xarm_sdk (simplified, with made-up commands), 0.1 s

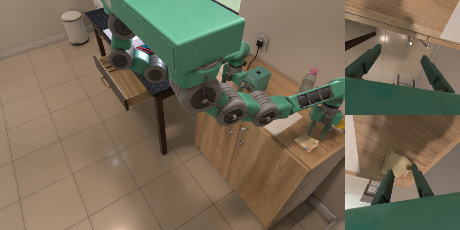R 575 -390 847, -20 -12 -97, 66 -75 -4, 44. L 403 0 908, 0 0 -100, 0 -100 0, 104. Base. Camera -309 -656 1752, 33 59 -74, 85 -52 -4
right.set_servo_cartesian([574.8, -389.5, 846.5, -177.7, 13.3, 41.6])
right.set_gripper_position(361)
left.set_servo_cartesian([403.1, 0.0, 908.2, 180.0, 0.0, 0.0])
left.set_gripper_position(850)
base.move(0.0, 0.0, 0.0)

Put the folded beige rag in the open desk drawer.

right.set_servo_cartesian([577.2, -389.2, 850.8, -179.8, 7.0, 20.7])
left.set_servo_cartesian([402.9, -0.1, 908.2, 180.0, 0.0, 0.0])
base.move(0.0, 0.3, 0.0)
